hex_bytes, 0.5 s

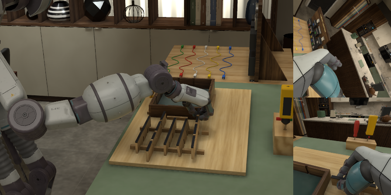R 166 738 1621, 14 86 49, 97 -3 -22, 3, tips 22 45 153, 30 67 155, 6 69 154. L 67 151 1802, 64 21 -74, -63 -40 -66, 119, tips 21 14 152, 30 -130 154, 6 -130 154. Camera 807, -1 38 92, 100 3 0

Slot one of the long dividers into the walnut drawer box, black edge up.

7F581B80A838801821FFF800800800800800800800800800800800800800800800000800800800800800800800800800
